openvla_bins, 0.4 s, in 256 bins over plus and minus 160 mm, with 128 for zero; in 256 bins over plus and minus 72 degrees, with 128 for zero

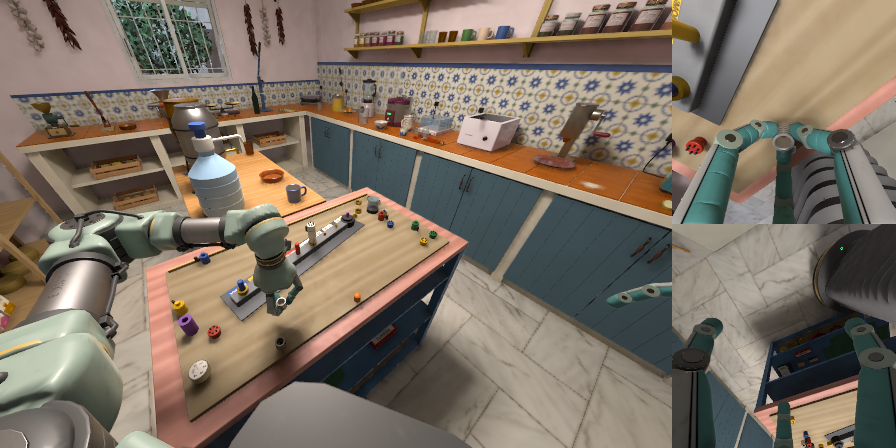R 480 174 303, 0 81 59, -95 -19 26, 142, tips 0 -82 147, 71 41 147, -71 41 147. L -137 198 568, 0 81 59, 93 -22 29, 17, tips 0 16 146, 15 -8 146, -16 -9 146. Base. Head 19 36. Camera 588, 0 -81 -59

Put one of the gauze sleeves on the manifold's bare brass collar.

128 128 128 128 128 128 255 128 128 128 128 128 128 128 128 128 74 87 137 128 128 128 5 128 128 128 128 128 128 128 128 128 128 128 128 128 128
